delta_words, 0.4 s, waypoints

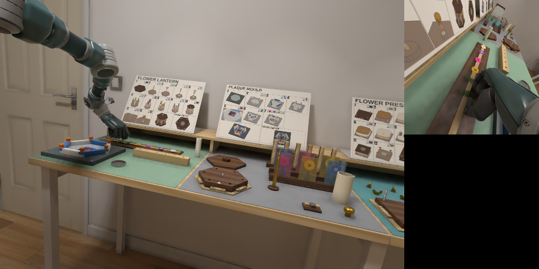R -384 309 1152, 6 98 21, 96 0 -27, 15, tips 17 26 106, 17 68 108, 6 44 74, -10 40 66, -22 39 60. Base. Camera 334, 2 20 98, 99 -10 0

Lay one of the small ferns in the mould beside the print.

R right 3 down 18 away 1 ccw 6 close 1t500500500i500500500m500500500r500500500l500500500 B500500500
